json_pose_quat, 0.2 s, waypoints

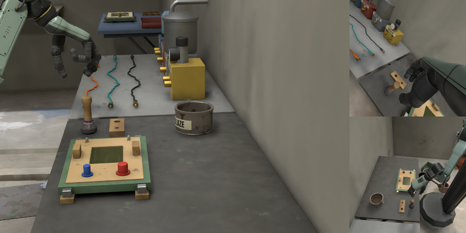R 425 352 192, 1 1 -100, 94 34 1, 48, tips 19 23 148, 31 89 150, 8 90 150, -13 48 80. Camera 645 -1110 517, 4 95 -31, 100 -4 -2
{"arm": {"position": [0.425, 0.352, 0.192], "rotation": [0.000, 0.573, 0.819, 0.005], "gripper": 0.048, "thumb": [0.019, 0.023, 0.148], "index": [0.031, 0.089, 0.150], "middle": [0.008, 0.090, 0.150], "ring": [-0.013, 0.048, 0.080]}}

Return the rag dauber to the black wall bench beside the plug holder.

{"arm": {"position": [0.417, 0.343, 0.196], "rotation": [0.000, 0.573, 0.819, 0.000], "ring": [-0.013, 0.048, 0.079]}}
